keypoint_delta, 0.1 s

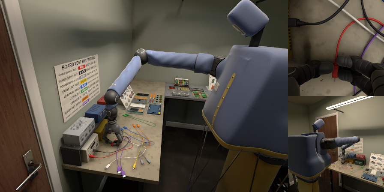R -185 735 857, 0 100 0, 99 0 -14, 6, tips 0 -16 158, 15 10 160, -15 14 160. Base. Camera 739, 2 38 92, 100 -5 0

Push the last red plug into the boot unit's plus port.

R500500500506500499495500501t500503499i500500499m500497499
